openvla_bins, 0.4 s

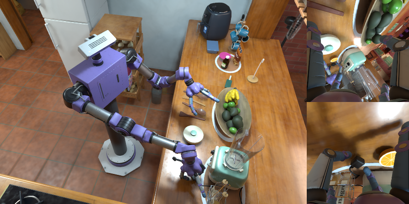R 258 475 1306, 24 73 64, 93 -37 8, 60, tips 0 -40 179, 145 0 159, 0 40 179, -145 0 159. L 355 24 1434, 54 82 16, 70 -55 45, 175, tips 0 97 179, 140 0 163, 0 -97 179, -144 0 160. Camera 2275, 0 -63 -77

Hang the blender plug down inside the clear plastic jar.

128 130 130 128 128 128 25 128 136 128 128 128 128 128 120 127 128 128 128 128 128 128 128 128 128 229 128 128 128 128 128 128 128 128 128 128 128 128
